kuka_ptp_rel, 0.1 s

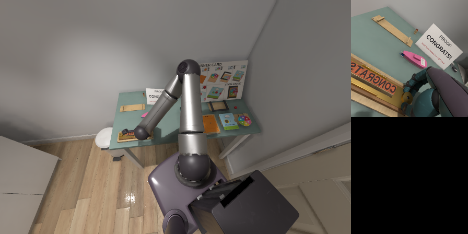R joints 30 65 57 131 57 -74 -41, 427 66 42, 0 1 -100, 87 -49 0, 17, tips 14 29 124, 24 62 125, 5 61 125, -10 42 56, -22 42 51. Torso joints 717. Base. Head -32 56. Camera 2 115 790, 47 -30 -83, -53 -85 0

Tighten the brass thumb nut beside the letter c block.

PTP_REL {A1 -1.63, A2 1.90, A3 1.28, A4 -4.40, A5 7.03, A6 -4.39, A7 7.41}
GRIP(2.1)
